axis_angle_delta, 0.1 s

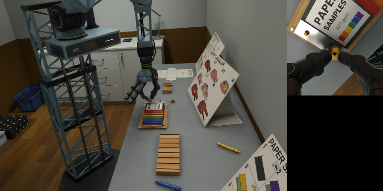R 365 229 78, 0 -2 -100, -33 -94 2, 9, tips 0 -18 176, 30 125 157, 0 14 177, -30 124 157. Camera 1268 -627 704, -67 60 -44, 70 71 -9

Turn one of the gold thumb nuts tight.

position: 0.0 0.0 -0.6; rotation: 0.02 0.00 -1.00 23.5; gripper: 1.1; thumb: 0.0 0.1 0.0; index: 0.0 0.0 0.0; middle: 0.0 0.2 0.3; ring: 0.0 0.0 0.0
